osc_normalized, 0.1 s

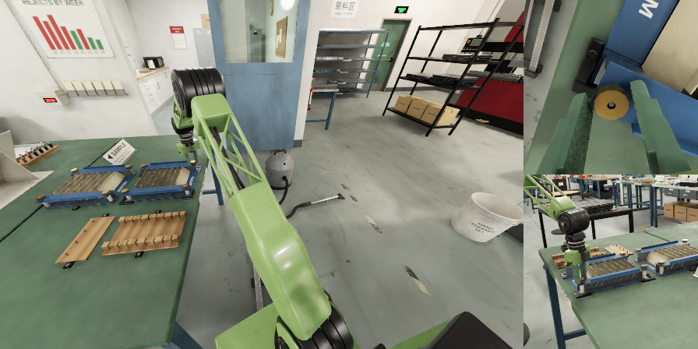R 989 137 53, 0 0 -100, -36 93 0, 36. Base. Camera 18 156 628, 72 -35 -60, -44 -90 0

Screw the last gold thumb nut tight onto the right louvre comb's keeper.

[-0.001, -0.002, 0.004, 0.000, 0.000, 0.229, 0.31, 0.000, 0.000, 0.000]
